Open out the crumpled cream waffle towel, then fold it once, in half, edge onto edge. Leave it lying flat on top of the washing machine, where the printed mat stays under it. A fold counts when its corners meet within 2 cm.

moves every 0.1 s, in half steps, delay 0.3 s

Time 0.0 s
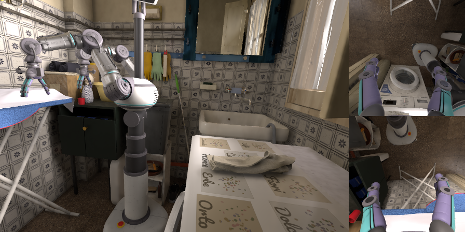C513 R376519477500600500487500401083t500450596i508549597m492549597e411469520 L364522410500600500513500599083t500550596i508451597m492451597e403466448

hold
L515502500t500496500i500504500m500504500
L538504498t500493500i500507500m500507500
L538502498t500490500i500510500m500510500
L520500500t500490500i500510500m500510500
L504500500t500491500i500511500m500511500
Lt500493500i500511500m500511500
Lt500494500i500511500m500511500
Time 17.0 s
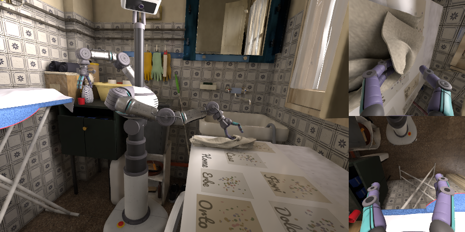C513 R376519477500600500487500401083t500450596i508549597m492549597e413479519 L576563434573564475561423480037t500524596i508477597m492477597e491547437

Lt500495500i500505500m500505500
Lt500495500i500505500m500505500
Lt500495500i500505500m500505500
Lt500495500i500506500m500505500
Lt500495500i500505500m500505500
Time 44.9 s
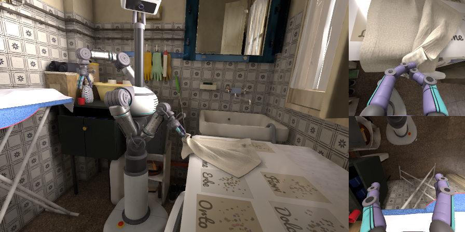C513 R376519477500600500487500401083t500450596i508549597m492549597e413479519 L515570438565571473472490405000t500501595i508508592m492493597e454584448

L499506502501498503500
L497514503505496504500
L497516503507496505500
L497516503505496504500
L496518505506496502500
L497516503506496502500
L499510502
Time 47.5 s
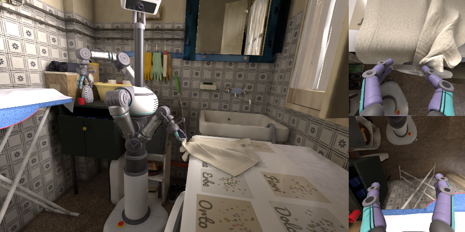C513 R376519477500600500487500401083t500450596i508549597m492549597e413479519 L514575439563575481477494403050t500531596i508471597m492470596e450585449

hold
hold
hold
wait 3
L500492500
L501472498500502496500
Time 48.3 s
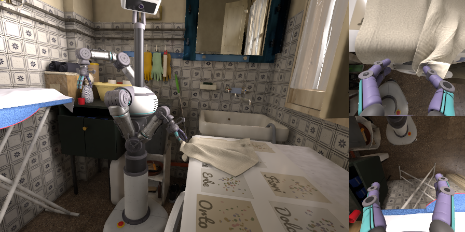C513 R376519477500600500487500401083t500450596i508549597m492549597e413479519 L514575439563575481477494403051t500531596i508470596m492470597e450585449

L502454494498506490500
L507446488498508488500
L515446476499510487500e543484490
L532454450499516487500e549482477
L545462430500520489500e551478472
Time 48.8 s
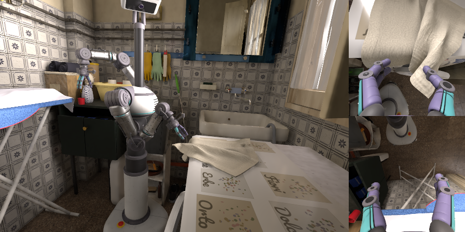C513 R376519477500600500487500401083t500450596i508549597m492549597e413479519 L515565437567570477472495404051t500531596i508470596m492470597e456583450

L550466423500520489500e548476468
L553472420500522489500
L552486418499524491500
L552498418500522496500
L552508418499522497500
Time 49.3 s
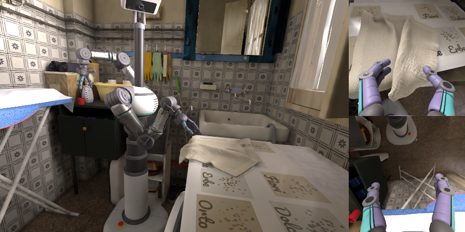C513 R376519477500600500487500401083t500450596i508549597m492549597e413479519 L528556417569563464454499411051t500531596i508470596m492470597e470577442

L553514416498524499500
L553516416500524500500
L552516418500524500500
L552516418500524500500
L545514430500520500500
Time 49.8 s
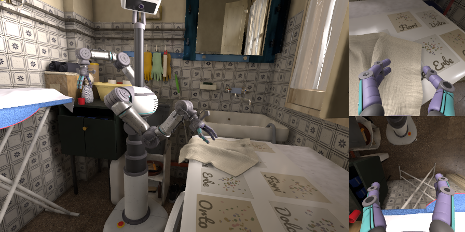C513 R376519477500600500487500401083t500450596i508549597m492549597e413479519 L541558396561562451437500422051t500531596i508470596m492470597e478570432

L524508463500512500500
L506504490
hold
hold
L502514501512496507500
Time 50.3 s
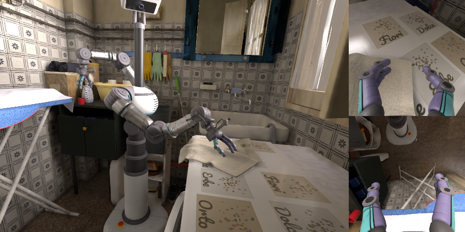C513 R376519477500600500487500401083t500450596i508549597m492549597e413479519 L550561381553562442426500432051t500531596i508470596m492470597e483562426

L503528499525492513500
L503534497529490514500
L503534499529490514500
L503532499529492514500
L503532499527492513500
